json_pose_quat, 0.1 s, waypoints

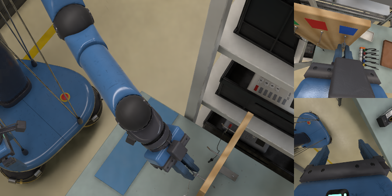R 403 -196 131, 17 13 -98, 94 -31 12, 94. L 830 56 352, 69 11 -71, 17 -99 0, 12. Base. Camera 925 -198 1410, -26 28 -92, 73 68 0
{"right": {"position": [0.403, -0.196, 0.131], "rotation": [0.003, -0.803, -0.586, -0.108], "gripper": 0.094}, "left": {"position": [0.830, 0.056, 0.352], "rotation": [0.030, -0.922, -0.077, -0.378], "gripper": 0.012}, "base": [0.000, 0.000, 0.000]}

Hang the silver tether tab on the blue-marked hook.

{"right": {"position": [0.403, -0.195, 0.132]}, "left": {"position": [0.832, 0.056, 0.350], "rotation": [0.033, -0.912, -0.076, -0.403], "gripper": 0.000}, "base": [0.001, 0.000, 0.000]}
